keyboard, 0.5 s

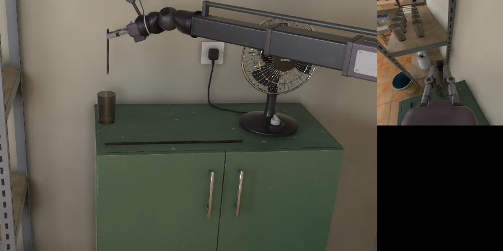R -222 455 1757, -93 34 10, 11 0 99, 11. Camera 760, 2 40 92, 100 -6 0

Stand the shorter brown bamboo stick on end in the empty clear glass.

> f26 w1 x11
